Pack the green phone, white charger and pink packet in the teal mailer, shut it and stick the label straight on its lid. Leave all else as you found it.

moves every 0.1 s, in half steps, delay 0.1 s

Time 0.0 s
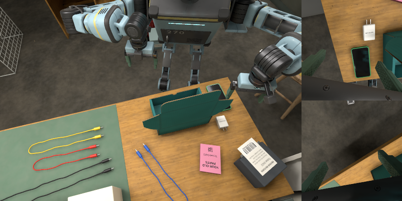C560 R485660386500600501599500484110e416620417 L586659337500600500401500517110e649624378

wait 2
L498502500500498502500
L494502502502496504500
L488504504502494508500
L484504505502492512500
L480504507503490514500e506498504
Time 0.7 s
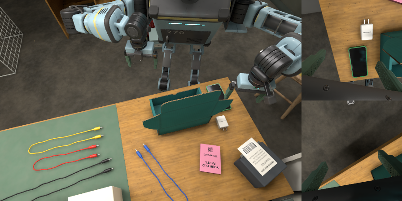C560 R485660386500600501599500484110e416620417 L584660338494600501401494512110e649625379

L474504507505488516500
L470504507505484520500
L466504509507480524500e512508506
L463500513509478526500e514506509
L460496512511476528500e514506509
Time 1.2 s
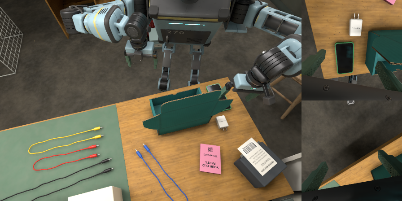C560 R485660386500600501599500484110e416620417 L575661341475597504403475496110e652626380

L456494512515474533500e514508509
L454488512519470535500e516506511
L453484514523466535500e518514511
L452476512525464537500e516510511
L452472508529462539500e516512511
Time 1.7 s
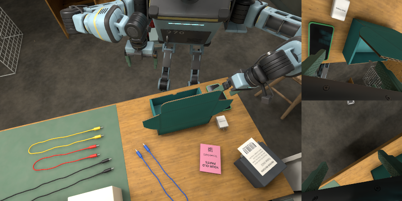C560 R485660386500600500599500484110e416619417 L563657344444582509421451463110e656628382

L454464504534458541500e518514513
L456458502538456543500e517512515
L462452497544456544500e521512515
L468446491548456546500e519512515
L477442483552454546500e523510519
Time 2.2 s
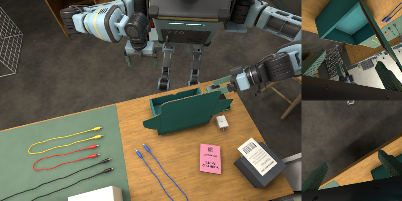C560 R485660386500600500599500484110e416619417 L552645344414551505467451419110e660631386

L487442475556452546500
L495440466560452548500
L508442456566452553500
L518444449568452553500
L530452443572454555500
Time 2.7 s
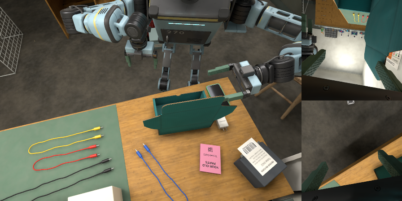C560 R485660386500600501599500484110e416620417 L552630334403511481520504402110e666635391

L536462439578456557500
L536474437586458561500
L526486441592464563500
L508504452594472562500
L487518465592482555500
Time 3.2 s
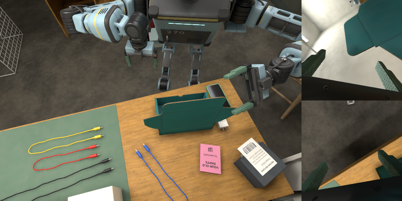C560 R485660386500600500599500484110e416620417 L559624320414491449526577442110e668637394

L471532475592488553500e473506471
L463542485592490550500e471512469
L458564492593490542500
L458568494591488539500
L468560501585484533500
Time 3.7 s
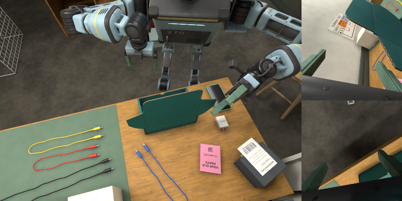C560 R485660386500600501599500484110e416620417 L549636315424508436482593532110e660638385

L484558503581478527500
L504550502577472519500
L524544501574466513500
L542534504566460506500e498468500
L556526508562458500500e502462504
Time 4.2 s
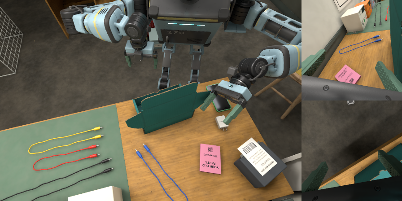C560 R485660386500600501599500484110e416620417 L552649315439542433453548574110e657634383

Re502496500 L563516516556460496500e504462508
L565514526552462494500e506466510
L565512536550464492500e506470510
L560504546548466492500e506472510
L556502552546468492500e506472510
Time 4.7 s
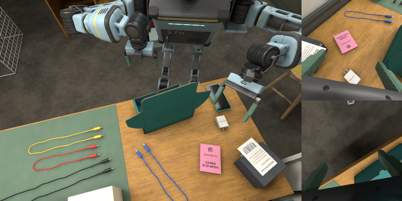C560 R485660386500600500599500484110e416620417 L567653322461572443431518570110e658627385

L552498556542472490500e506474510
L550494560538476489500e506474512
L548492562536478489500
L544488560535480487500
L540486558533484487500
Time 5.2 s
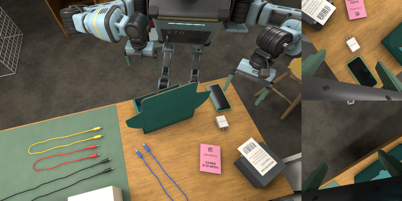C560 R485660386500600500599500484110e416619417 L582651339482593469415501553110e660620388

L536484555528486489500
L534482553524488489500e504478512
L530482549522490489500
L526482543520492491500
L523484539518494491500
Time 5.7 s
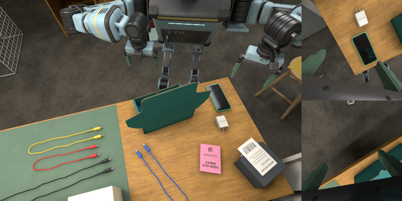C560 R485660386500600500599500484110e416619417 L590647352493599488410499544110e661616391

L521486531514494491500
L517488527510496492500
L513490523508496494500
L509492514506498496500
L506494508504498498500
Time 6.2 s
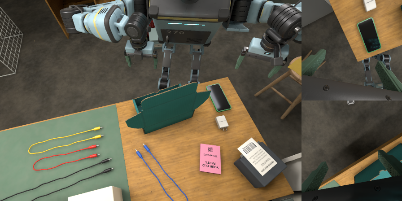C560 R485660386500600500599500484110e416619417 L595644360500600499408500540110e661614392

hold
hold
L494510500500494500481
L484524499500486500500
L468546497502474500500
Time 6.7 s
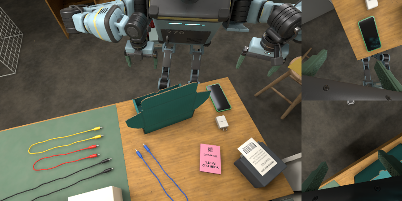C560 R485660386500600500599500484110e416619417 L595645360500600500407500536097e661614392

L454566494500462500500e479506477
L442584494500452500500e471506471
L436592494500446500500
L438586496500448500500
L448574496500454500500
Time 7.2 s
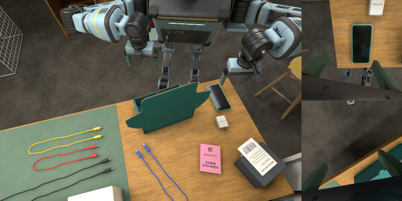C560 R485660386500600500599500484110e416619417 L579667359500600500400500493091e652618383

L462554497500468502500
L478532497500480502500
L490514500
hold
hold
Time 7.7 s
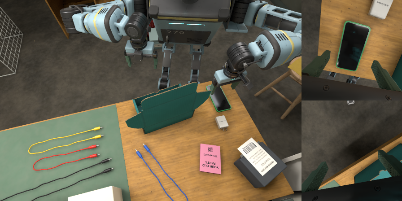C560 R485660386500600500599500484110e416619417 L574675359500600501403500476091e648620379

hold
L500510500
L500524500
L500544500498502500500
L500556500498504500500e500518496
L502558502
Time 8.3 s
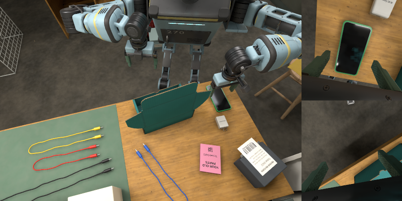C560 R485660386500600500599500484110e416619417 L573682359500600500403500477091e648623379

L500550502500502498500
L500538500
L500526500
L500514500
L500504500500500502477
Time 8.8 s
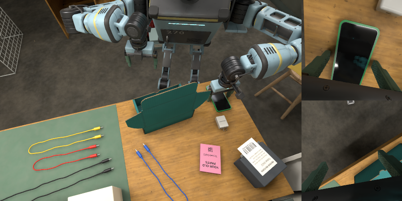C560 R485660386500600500599500484110e416619417 L574692359501600500402501478091e648627377

hold
hold
hold
L500498500
L500486500500500498494
L502470500500502500500
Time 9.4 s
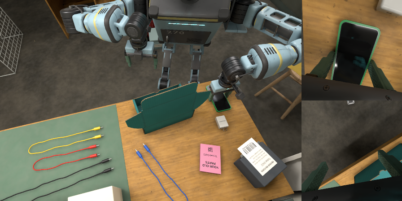C560 R485660386500600501599500484110e416619417 L574692359500600500402500478072e648627377

L504448502500514500500
L510434508500530500500
L514440513500550500500e517474517
L519458515500564500500e521480519
L527466519500570500500
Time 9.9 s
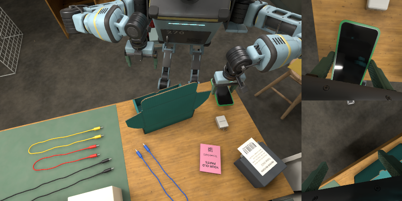C560 R485660386500600501599500484110e416619417 L576679361500600500400500506071e652622381

L533466523500570500500
L537466527500570500500
L541466530500570500500
L545468532502570500500
L549472530502570498500e541500540
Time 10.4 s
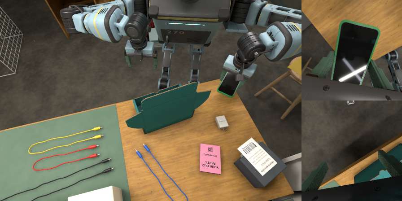C560 R485660386500600501599500484110e416619417 L586670367499600499424500565071e662623389

L549476530500570500500
L547478530500566500500
L535482523500550500500
L521488515500532500500
L512494506500516498500
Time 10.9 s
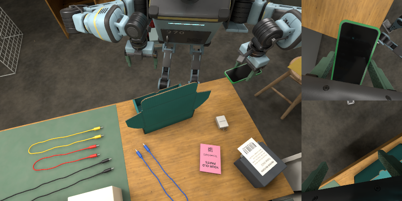C560 R485660386500600500599500484110e416619417 L597665374499600500467500594071e669624397

hold
L500498500500500500500
hold
hold
B501498500
B502495501
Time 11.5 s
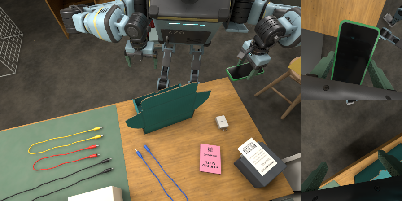C560 R485660386500600500599500484110e416619417 L598664375500600500474500597071e670624399

B503492501
B505489502
B506485502
B508482503
B509479503
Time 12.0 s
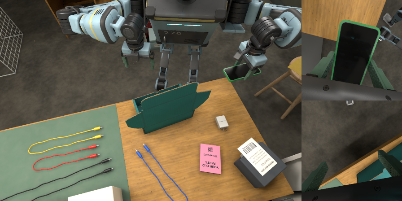C560 R480660384500600500599500485110e409619415 L593664374500600500473500596071e664624398

B510476503
B511474503
B512471504
B513469505
B514467505
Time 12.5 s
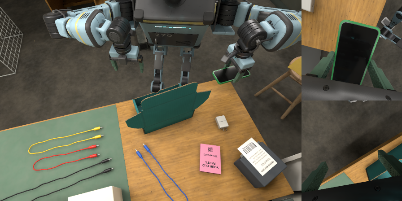C560 R466660380500600500599500486110e395619409 L579664371500600500472500596071e649624396

B515465505
B516463505
B516463505
B516462505
B517460506
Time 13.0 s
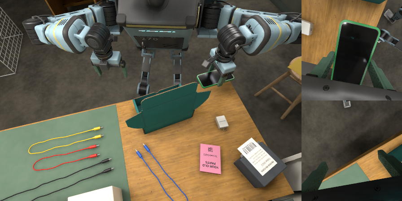C560 R449660374500600501599500488110e380619403 L563664367500600500470500596071e634624393

B517460506
B517460506
B516461506
B516462506
B516462505
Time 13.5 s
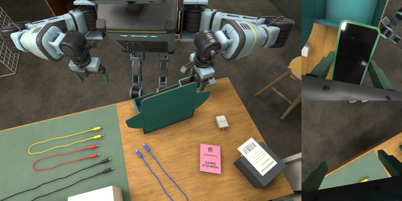C560 R427660365500600501600500490110e355619392 L541664361500600500468500595071e610624389

B516462505
B516464505
B515466505
L502500500 B514468505
B512470504
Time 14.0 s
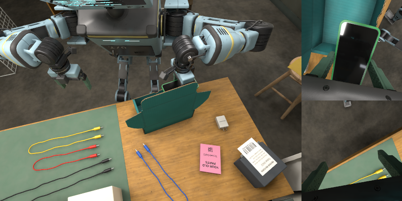C560 R409660358500600501600500492110e336619383 L523664356500600500466500594071e591624385

B512472504
B511474504
B509478503
B508480503
B507483502
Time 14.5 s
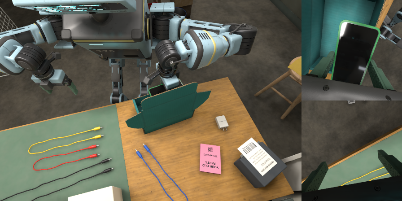C560 R396661352500600501600500493110e324619377 L509664352500600500465500594071e579624382

B506486502
B504490501
B503494501
B502497501
hold
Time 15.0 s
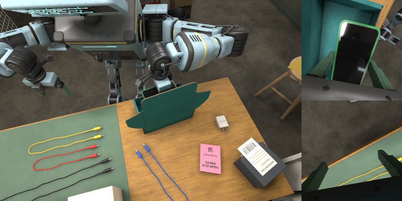C560 R391660350500600500600500494110e319619374 L504664350500600500464500593071e574624381

hold
hold
R510498494500502500460 L500506492
R523494487502504498460 L501518478500502500500
R543490476504508496460 L503536462500504500500
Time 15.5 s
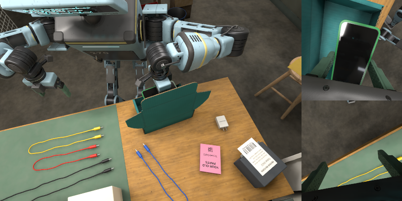C560 R392660349500600501600500493099e321619373 L504665349500600500464500593071e574625380

R563484464506512496460 L504554454500504500500
R582478453506516494460 L503572468
R596476446508522492472e586476449 L503582486
R600474444510530490500 L500574500
R602474446515536487500 L500558502
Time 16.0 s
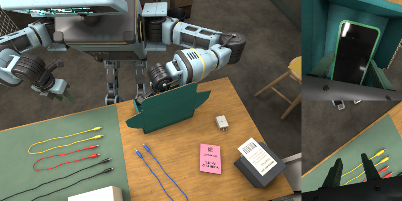C560 R412655337506600507597496478035e341614360 L505682341500600500467500594071e573632378

R606474446519546483500 L500544502
R608476444523556481500 L500530500
R608476446525560479500 L500514500
R612478446525562479500e581500483 L500504500500500500512
R612480446523560479500
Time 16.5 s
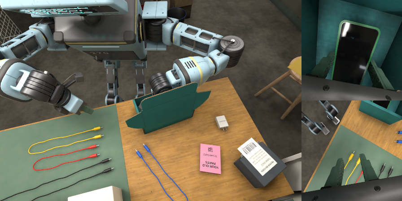C560 R438649324525595518579491439035e359615353 L505691342500600500467500594071e573635378

R612484448521556481500 L500498502
R600488456519550483500 L500488500
R583490463515540487500 L500470500e500482498
R557492474510528490500 L500442500e498474502
R535496485506516492500 L504420504500498500514e500470506
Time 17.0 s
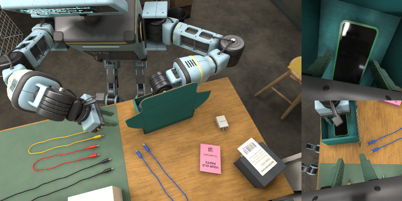C560 R466644311549585517539496408035e384617350 L505687342500600500467500594083e573632378

R514498491502508496500 L525412521500488500500e515474531
R504500496 L551418540500476500500
L576446559502466500500
L593472570502460500500
L606484568502460500500
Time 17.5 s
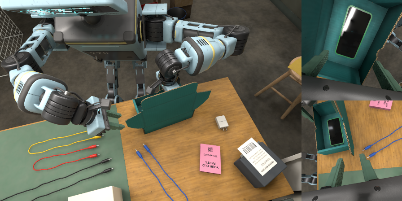C560 R469644310552584516534497406035e385617350 L517668351500600500449500586097e582631396

L612482554500466498500
L613478516
L613476476502502498500
L606474442502520500500
L595476420500532500500
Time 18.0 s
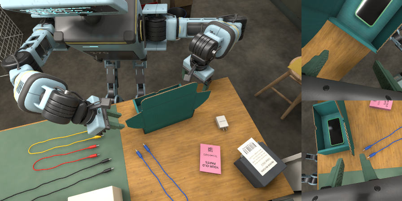C560 R469644310552584516534497406035e385617350 L544663357500600500435500576097e586638415

L590476407500534498500
L582482401500528498500
L558496388500506498500e481472423
L531512379498482496500e473470413
L495532378498456496500e465474407
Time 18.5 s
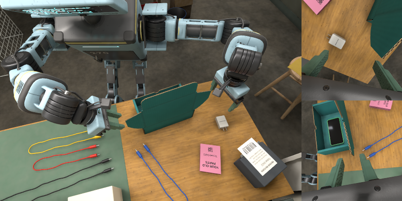C560 R470644310552584516534497406035e385616350 L566657330499600501450499587097e582631397

L470546381498436496500e459482406
L456550386498426498500
L452552390498424498500
L454550400500430498500
L461542414500440498500
